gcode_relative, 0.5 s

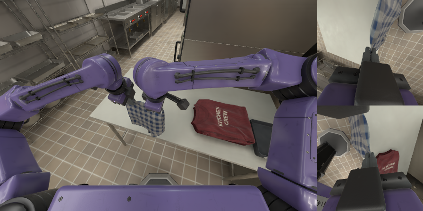R 384 -3 343, 31 -6 -95, 90 -29 32, 3. L 430 122 324, 29 -13 -95, -90 29 -31, 6. Base. Head 0 52. Camera 117 -3 689, 62 0 -78, 0 -100 0

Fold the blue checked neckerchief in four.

T1 G91 G1 X-0.1 Y0.9 Z-0.7 A0.0 B0.0 C0.0 S3.9
T2 G91 G1 X-0.4 Y0.8 Z0.1 A0.0 B0.0 C0.0 S4.5
M100 (base) 123.1 8.0 7.7
